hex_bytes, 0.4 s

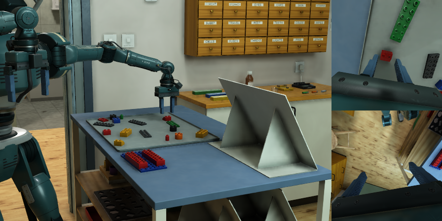R -382 217 1214, 0 100 0, 51 0 86, 110. L 7 451 2082, 0 100 -1, -88 0 -48, 43. Base. Camera 503, 0 21 98, 100 0 0

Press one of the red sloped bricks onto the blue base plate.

8008008008008008000007F77EC91B8008008009B2800800800
